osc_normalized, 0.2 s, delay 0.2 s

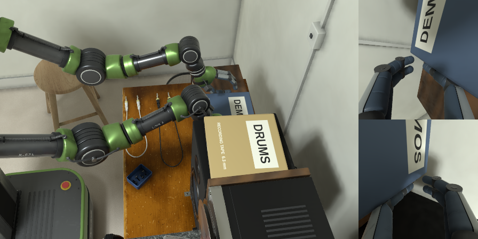R 870 -51 202, 85 -8 -51, 52 8 85, 18, tips 0 -18 146, 12 17 146, -12 17 146. L 883 159 202, 85 -15 -51, -52 -7 -85, 18, tips 0 18 145, 12 -17 147, -12 -17 147. Camera 574 -789 1291, 7 60 -79, 99 -12 0

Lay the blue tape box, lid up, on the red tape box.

[-0.006, 0.003, -0.067, 0.000, 0.000, 0.000, 0.74, 0.000, 0.000, 0.000, 0.000, 0.000, 0.000, 0.000, 0.000, 0.000, 0.002, 0.001, -0.068, 0.000, 0.000, 0.000, 0.72, 0.000, 0.000, 0.000, 0.000, 0.000, 0.000, 0.000, 0.000, 0.000]
